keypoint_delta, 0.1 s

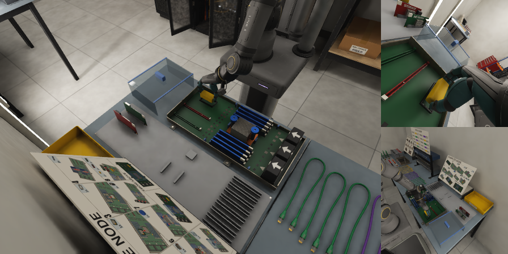R 38 628 601, -1 100 0, -78 0 62, 54, tips 13 5 105, 18 72 105, 3 72 105. Base. Camera 684, -4 81 58, 100 5 0

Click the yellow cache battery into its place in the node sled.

R500512504489501509512500492t502531494i499481498m500488498 B500500500
